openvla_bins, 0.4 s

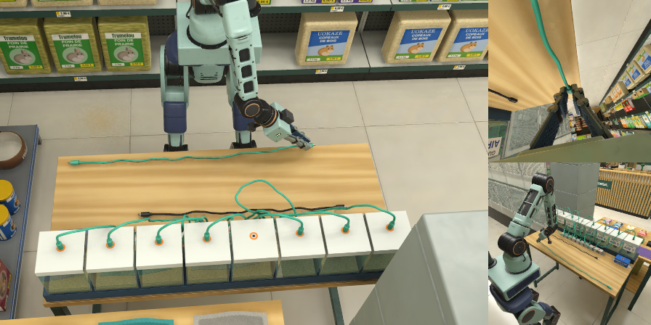R 190 -63 1773, 64 37 67, -12 -82 57, 12. Camera 2280, 6 -56 -82

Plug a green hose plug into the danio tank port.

111 133 90 97 89 117 13
